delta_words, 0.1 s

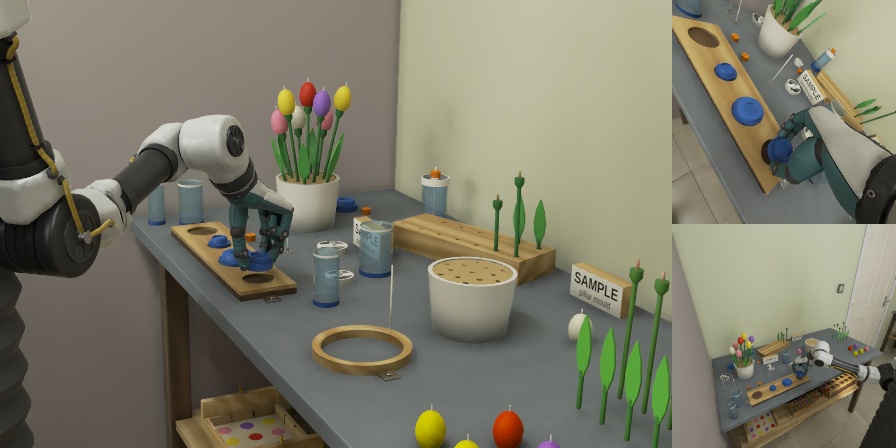R -115 472 1404, 1 100 -1, 58 0 82, 39, tips 15 20 124, 23 73 125, 6 75 125, -10 42 56, -22 42 51. Base. Camera 523, 0 29 96, 100 -1 0

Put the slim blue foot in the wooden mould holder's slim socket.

R left 1 down 14 away 1 tipaway 0 close 15t500511498i499496499m500493498r500500500l501500500 B500500500
